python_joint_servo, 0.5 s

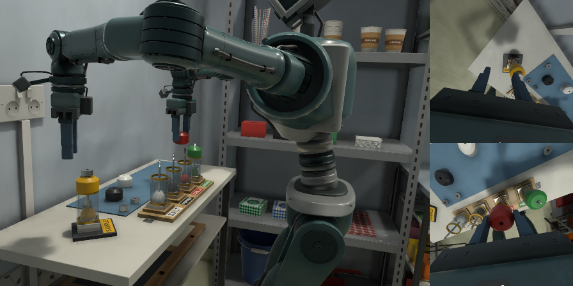R joints 97 24 -96 107 -84 85 -88, 395 -44 188, -1 0 -100, -16 -99 0, 50. L joints 109 65 -109 93 -82 88 -122, 468 386 212, 0 0 -100, 51 -86 0, 47. Torso joints 461. Base. Camera -21 978 369, 28 -94 -18, -96 -29 5
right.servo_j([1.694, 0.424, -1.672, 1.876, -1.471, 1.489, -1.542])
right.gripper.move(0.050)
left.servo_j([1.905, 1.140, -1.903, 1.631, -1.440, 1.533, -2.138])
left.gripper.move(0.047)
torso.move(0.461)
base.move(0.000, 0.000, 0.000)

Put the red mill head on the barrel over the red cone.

right.servo_j([1.676, 0.422, -1.686, 1.926, -1.496, 1.470, -1.489])
right.gripper.move(0.040)
